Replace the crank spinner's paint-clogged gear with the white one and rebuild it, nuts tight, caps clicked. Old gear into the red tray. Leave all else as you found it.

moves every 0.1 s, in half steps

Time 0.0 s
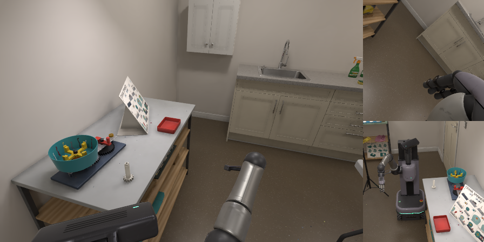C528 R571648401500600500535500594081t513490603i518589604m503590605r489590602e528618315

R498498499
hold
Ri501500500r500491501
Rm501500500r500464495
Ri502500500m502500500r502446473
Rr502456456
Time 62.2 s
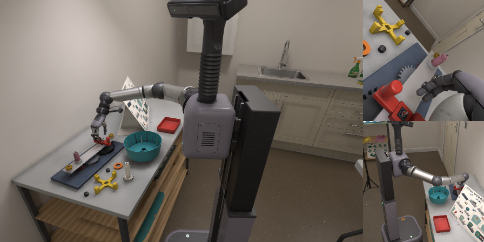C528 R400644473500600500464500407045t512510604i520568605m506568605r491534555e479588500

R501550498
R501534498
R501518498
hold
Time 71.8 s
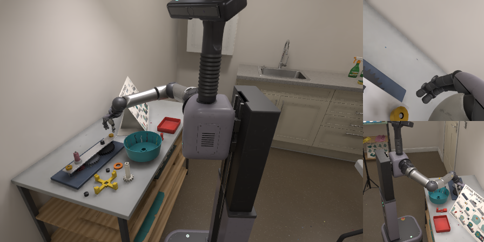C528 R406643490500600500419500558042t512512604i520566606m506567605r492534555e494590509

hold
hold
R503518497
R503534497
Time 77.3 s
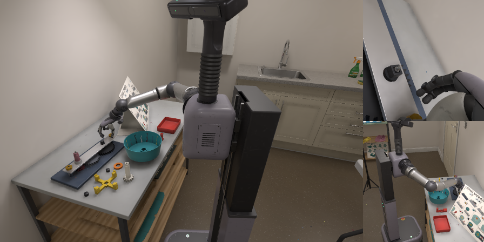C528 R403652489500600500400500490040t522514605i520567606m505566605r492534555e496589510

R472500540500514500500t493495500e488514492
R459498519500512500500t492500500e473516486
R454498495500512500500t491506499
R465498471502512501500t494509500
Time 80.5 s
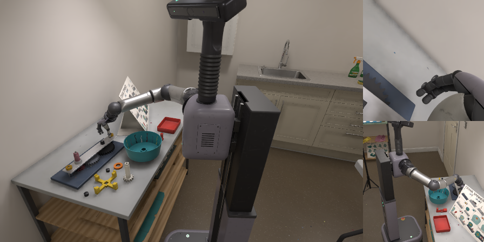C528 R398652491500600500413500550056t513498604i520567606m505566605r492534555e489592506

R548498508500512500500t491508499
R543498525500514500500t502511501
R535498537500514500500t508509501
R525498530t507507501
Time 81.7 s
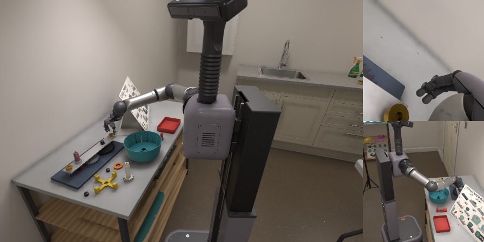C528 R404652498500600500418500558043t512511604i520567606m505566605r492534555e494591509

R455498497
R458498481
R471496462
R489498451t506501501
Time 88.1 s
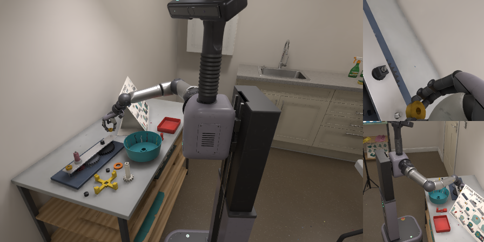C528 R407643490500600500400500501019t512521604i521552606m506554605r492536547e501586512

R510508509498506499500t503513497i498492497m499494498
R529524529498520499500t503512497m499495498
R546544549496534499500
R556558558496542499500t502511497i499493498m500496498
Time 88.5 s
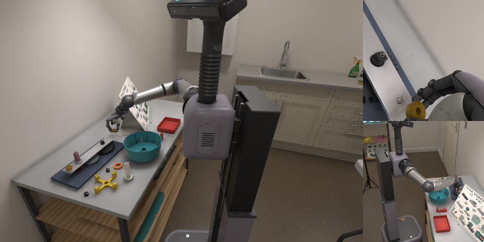C528 R411648496500600499401500513019t513521605i520552606m505553605r492536547e504585513

R549574552496542499500
R534590535498538499500
R518592518498530499500t501511498m500496499
R507576504
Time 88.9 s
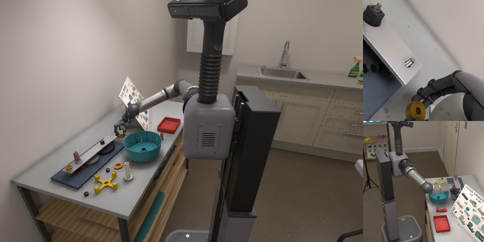C528 R417662501500600497406501533020t513521604i520552606m505554605r492536547e506587513

R502550501t500505499i499496499m500498499
R502526499t501500500i500501500m500500499
Rt501499500i500502500m500501500
Rt501498500i500503500m500503500
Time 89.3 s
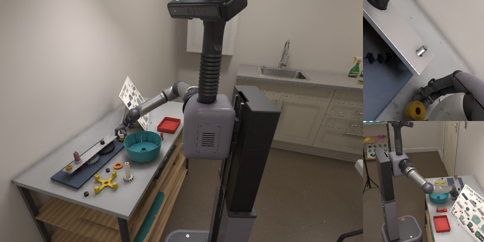C528 R417667502500600497406501535023t513519605i521554606m505555605r492536547e504589512

Rt500497500i500504500m500504500
Rt500493500i500511500m500508500r500499502
Rt500492499i500512499m500510500r500498505
Rt500495500i499510499r500498507
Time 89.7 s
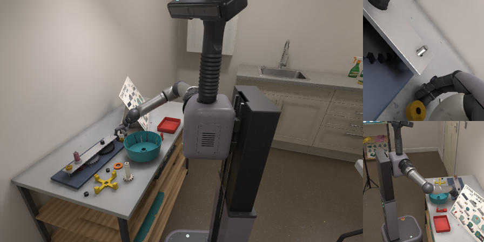C528 R417667501500600497406501535039t513512604i521565606m505564605r492534550e504589512

Ri499504499
Rr500500504
Rt500501500
hold
Rr500500501
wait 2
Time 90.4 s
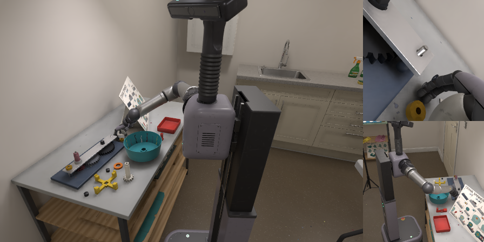C528 R417667501500600497406501535042t513512605i520567605m505566605r492534555e504589512

R499468496500502500500
R498434493
R490400478500504500500
R485388460502504501500e506486502
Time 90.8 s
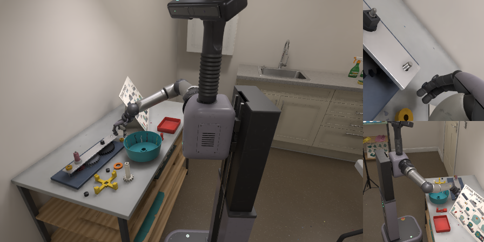C528 R416657500500600497407501536042t513512605i520567605m505566605r492534555e506587513

R472396431502506501500
R462416410502506501500
R451440390500508500500
R444460379502508501500
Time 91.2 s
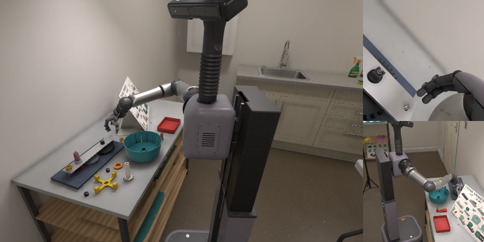C528 R410643486500600497408501540042t513512605i520567605m505566605r492534555e501587512

R443474373502508501500
R442482370502506499500e399528445
R444484371502506501500e398528435
R443484369502506501500
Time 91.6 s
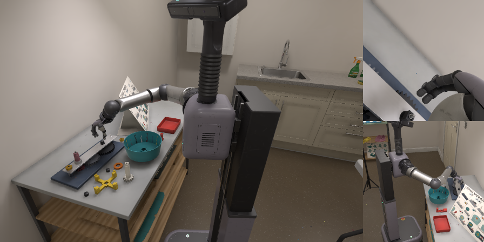C528 R400641465500600498410501543042t513512605i520567605m505566605r492534555e484591503

R445484369502508501500
R445482369502508501500
R445484369e413510399
R444484371500506500500
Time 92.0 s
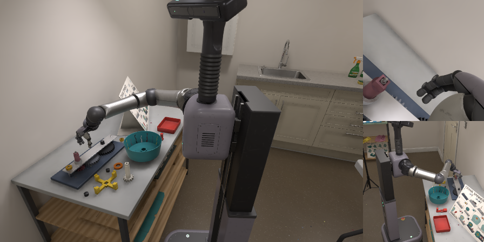C528 R391638444500600499412501547042t513512605i520567605m505566605r492534555e468593489

R444488371500506500500
R447494376502508501500
R459518398e456510395
R471538427501506502500
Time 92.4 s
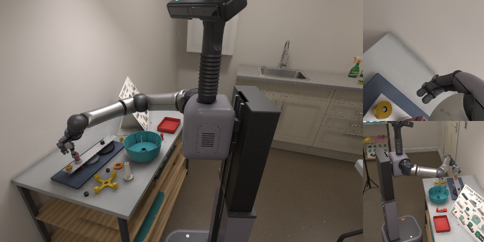C528 R383638427501600500413501550042t513512605i520567605m505566605r492534555e457593470

R487540461
hold
hold
hold
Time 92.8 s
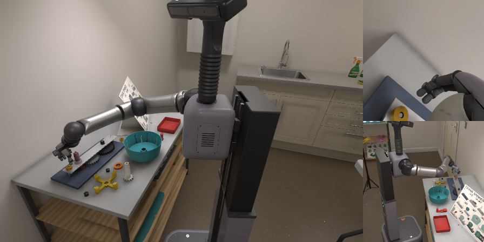C528 R381643422500600500414500551042t513512605i520567605m505566605r492534555e455596464

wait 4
R502498499
hold
hold
R504516499
R504534501
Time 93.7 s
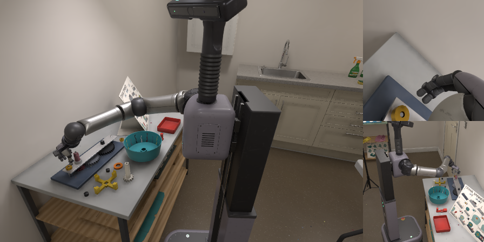C528 R381644422500600500414500551042t513512605i520567605m505566605r492534555e455596464

R502548501
R500546500
R502534499
hold
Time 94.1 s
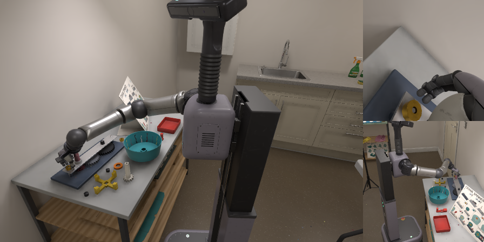C528 R381651422500600500414500551042t513512605i520567605m505566605r492534555e456598463

hold
Rt500504500i500496500m500496500
Rt500505500m500495500
Ri500495500
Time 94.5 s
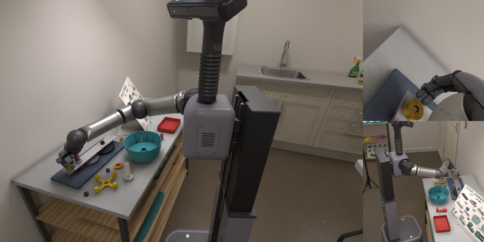C528 R381652422500600500414500551035t513515605i520564605m505563605r492534555e456599463

Rt500504500i500496500m500495500
Rt500504500i500496500m500495500
Rt500504500i500496500
Rt500504500i500496500m500495500
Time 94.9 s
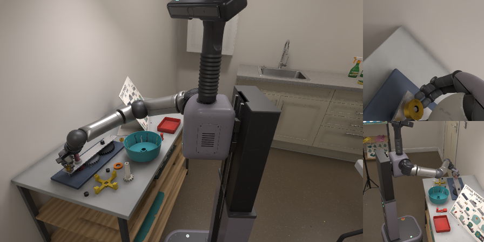C528 R381652422500600500414500551027t513519605i520560605m505558605r492534555e456599463

Rt500504500i500496500m500495500
Rt499505500i500496500
Rt500501500i500501500m500499500
Rt500511497i500496499m500495498r500500499
Rt502521492i499491497m500490495r500500497
R501498498500492500500t503528489i498487496m499487494
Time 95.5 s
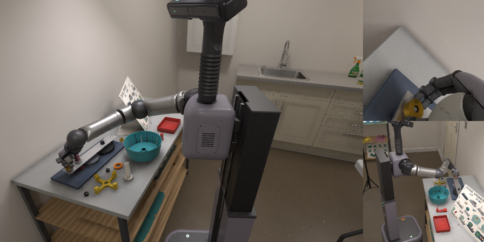C528 R381652422500600500414500551020t513523604i520556605m505555605r492534554e456599463

R501498498500460500500t502526489e510504530
R501498498500424500500t502523492r500500498
R502498501500396500500t501519494i499491498m500489496r500500498
R502498501500382500500t501522492i499489497m501488495r500500498e526490568
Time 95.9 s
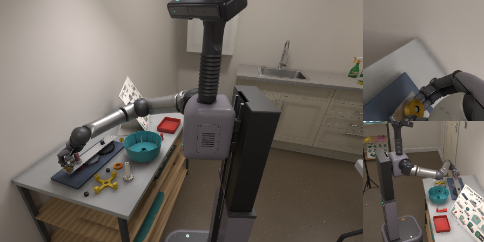C528 R381652422500600500404500529019t514524604i519556605m504554605r492534552e458598470

R502498499500378500500t501525490i499488496m501487495r500500498
R502498499499384502500t500520493i499490497m500490496e515496534
R501498498499416504500t500507498i500497499m499496498r500500501
Rt500499500i500501500m499500500
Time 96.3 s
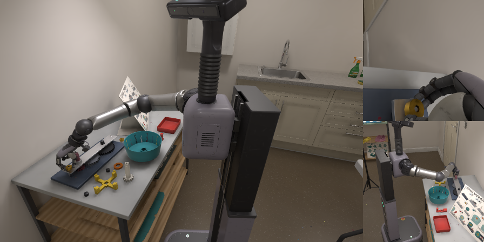C528 R381652422500600500409500458019t514524604i519556605m505555605r492534550e461597477

R502498499499482502500t500498500i500502500m499502500
Rt500497500i500503500m500503500
Rt500496500i500504500m500504500
Rt499489500i500509500m500510500r500500502
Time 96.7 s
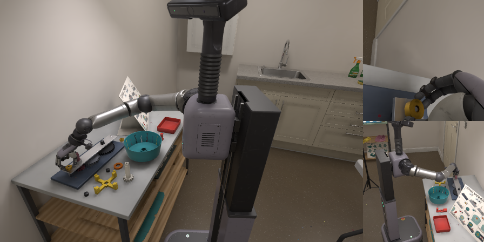C528 R381652422499600500413499451025t515521604i519559605m504557605r492534551e461597477

Rt499491500i500506500m501509500r500500503
Rt499494500i500504500r500500503
Rt499498500r500500502
R499498498
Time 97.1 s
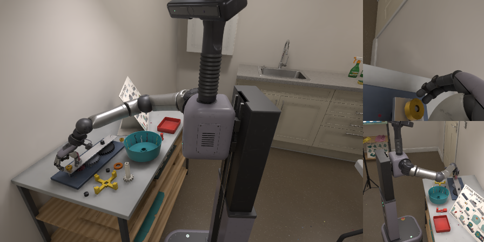C528 R381652422500600500413500451042t513512604i519566605m505567605r492534554e461597477

R488498497500502500500r500500501
R476500497500506500500
R462500501500508500500
R455500504500510500500
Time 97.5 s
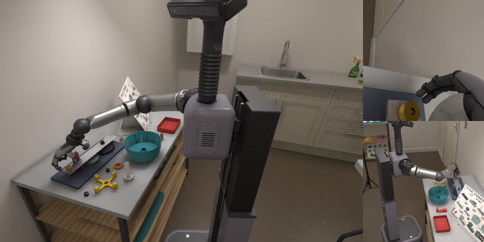C528 R378652422500600500412500453042t513512604i519566605m505567605r492534555e460597474

R454498493502510501500
R461496476500510500500t500502500
R478498460502510501500t501504500
R499498452500510500500e490504470
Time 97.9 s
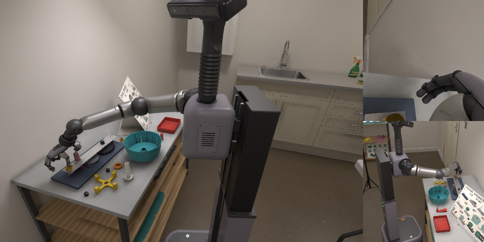C528 R371652421500600500409500458045t509509604i519566605m505567605r492534555e456596466

R524498459499510502500t504505500
R542498471499510502500t508503500
R551500496500510500500t510497501
R546502522500510500500t508492502
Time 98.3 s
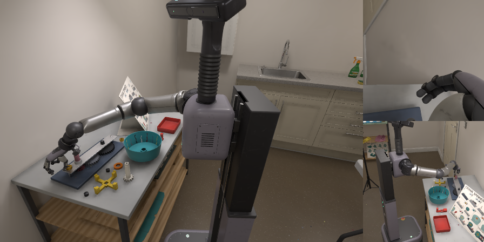C528 R375652415500600500407500463033t513521603i519566605m505567605r492534555e457597468

R525502543500510500500t504490501
R502502551500510500500t500490501
R477500541500510500500t497492500
R461500526501510498500t494496500
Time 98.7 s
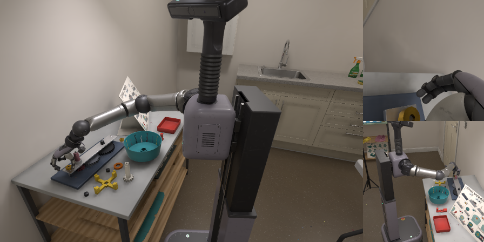C528 R377652421500600500405499468044t521510605i519566605m505567605r492534555e459596473

R456498502500510500500t493500500
R462498481502510501500t492505500e482504449
R480498461501510502500t495510500
R501498452500510500500t499512500
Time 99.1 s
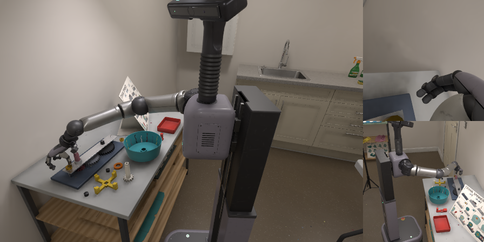C528 R371652422500600500403500474050t507503604i519566605m505567605r492534555e456596467

R524498459500510500500t504512501
R542498471500510500500t510509501
R548498491499510502500t515503502
R547498512500512500500t517495503
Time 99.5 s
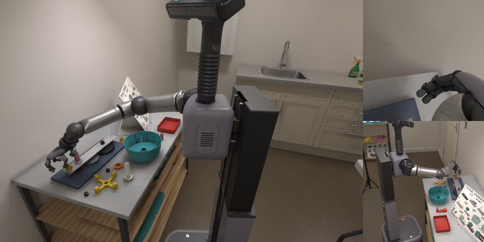C528 R374651418499600500402500479026t504528601i519566605m505567605r492534555e457596468

R532502534500512500500t515486503
R509504546501512498500t510478504e515506527
R485504546501512498500t502473503
R467506534501512498500t497473502
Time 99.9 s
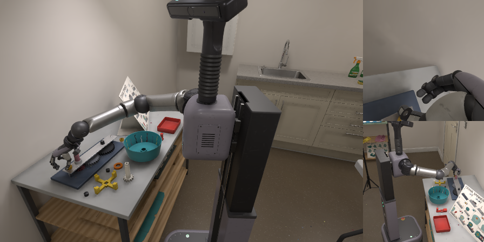C528 R376651421499600499401499484031t530523602i519566605m505567605r492534555e458596472

R461506513502510499500t491476501
R464508494502510501500t486481501
R483506478502510501500t482488501
R505506470502510501500t479495501
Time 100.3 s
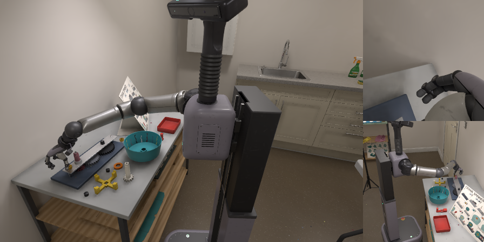C528 R370651421500600499400500491055t530499603i519566605m505567605r492534555e456596465

R528504477502508501500t482502501
R541502489502508501500t483505501
R545500511502508501500t485508500e517506542
R540498528500510500500t487508499
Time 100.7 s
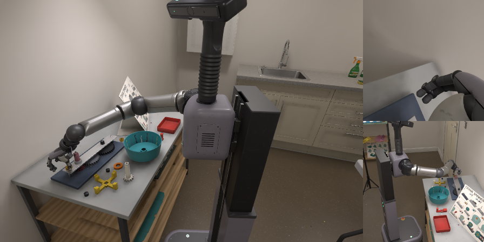C528 R375652418500600500400500496051t511502604i519566605m505567605r492534555e456595467

R519498543500510500500t491509499
R497498547500510500500t497509499
R475498534500510500500t507505501
R462498516500510500500t509502501
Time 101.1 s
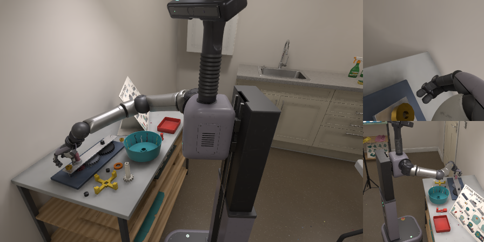C528 R376652425500600500400500502042t504512603i519566605m505567605r492534555e458596472

R460498493500510500500t508500501
R468498474502508501500
R487498459499508502500t503500500
R508496452499510502500t505500500
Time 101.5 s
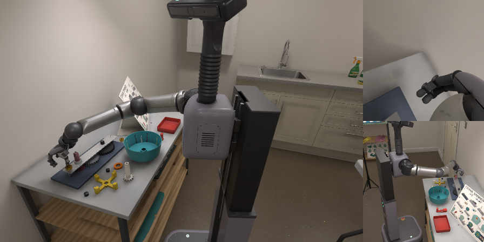C528 R370652424500600500400500507041t507513604i519566605m505567605r492534555e455595464

R530496461499510502500t507499501e501508498
R547498476500510500500t508495501
R551500503500510500500t507490501
R543502529500510500500t502487501
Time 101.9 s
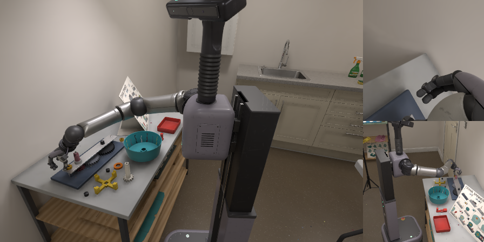C528 R375651419500600500401500512035t518518604i519566605m505567605r492534555e456596466

R530500548500510500500t498488501
R516500551500510500500t496493500
R508500536t496498500
R503498518t497503500
